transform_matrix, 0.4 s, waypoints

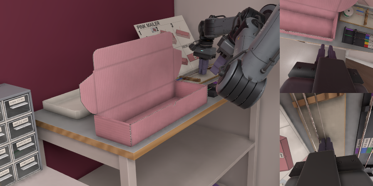R 664 -383 27, 11 -1 -99, -99 8 -11, 6. L 422 -17 148, 56 -2 -83, -4 -100 0, 14. Base. Camera -98 1099 464, 58 -75 -31, -80 -60 -5
right matrix: -0.082 -0.990 0.112 0.664 -0.997 0.081 -0.011 -0.383 0.002 -0.112 -0.994 0.027; gripper: 0.006
left matrix: 0.825 -0.039 0.564 0.422 -0.032 -0.999 -0.022 -0.017 0.565 0.000 -0.825 0.148; gripper: 0.014
base: 0.000 0.000 0.000

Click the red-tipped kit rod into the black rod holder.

right matrix: -0.082 -0.990 0.112 0.663 -0.997 0.082 -0.011 -0.383 0.002 -0.112 -0.994 0.027; gripper: 0.003
left matrix: 0.825 -0.039 0.564 0.422 -0.032 -0.999 -0.022 -0.017 0.564 0.000 -0.826 0.148
